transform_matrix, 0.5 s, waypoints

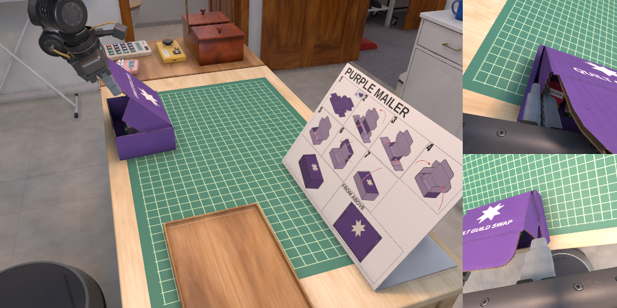R 440 -159 221, 37 10 -92, -16 -97 -17, 0. L 504 80 121, 65 -12 -75, -11 -99 6, 2. Base. Camera 259 -1010 624, 41 70 -58, 86 -51 0
right matrix: 0.915 -0.159 0.370 0.440 -0.209 -0.973 0.100 -0.159 0.344 -0.169 -0.924 0.221; gripper: 0.000
left matrix: 0.754 -0.110 0.648 0.504 -0.045 -0.992 -0.116 0.080 0.656 0.059 -0.753 0.121; gripper: 0.002
base: 0.000 0.000 0.000

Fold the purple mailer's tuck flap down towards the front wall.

right matrix: 0.980 -0.143 0.138 0.457 -0.178 -0.939 0.293 -0.115 0.088 -0.312 -0.946 0.271
left matrix: 0.768 -0.107 0.632 0.504 -0.045 -0.993 -0.114 0.080 0.639 0.059 -0.767 0.118; gripper: 0.000
